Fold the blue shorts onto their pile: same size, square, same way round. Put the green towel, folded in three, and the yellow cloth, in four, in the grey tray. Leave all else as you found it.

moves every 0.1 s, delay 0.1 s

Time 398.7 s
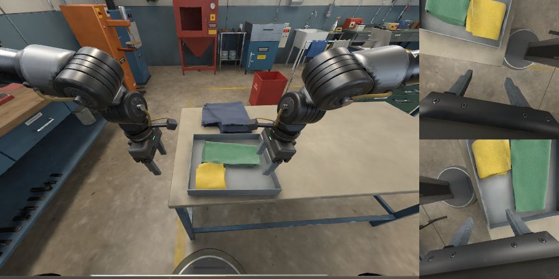C545 R546599316486599500499500600072e614513304 L461599316514599500501500400072e393513304 E500545

done
